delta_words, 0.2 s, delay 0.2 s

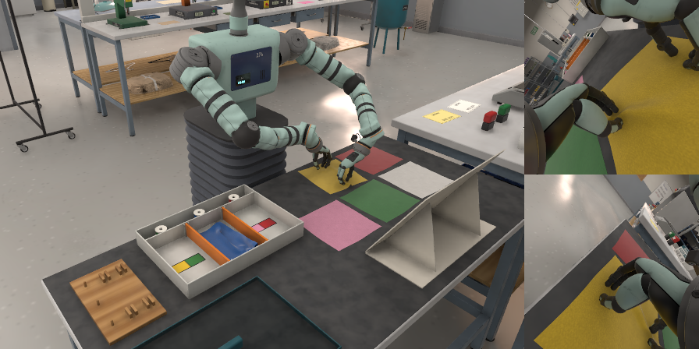R 228 845 1534, 1 100 1, 79 -2 61, 16, tips 14 27 102, 17 54 104, 3 58 104. L 309 846 1429, -2 100 -1, 80 2 61, 12, tips 13 -30 102, 18 -52 103, 3 -58 104. Base. Camera 856, 0 50 87, 100 0 0

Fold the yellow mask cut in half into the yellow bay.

R left 1 down 1 tipaway 0 open 10t499492502i501505502m500501502 L left 1 down 2 tipaway 0 open 19t499514503i500493503m500498502 B500500500
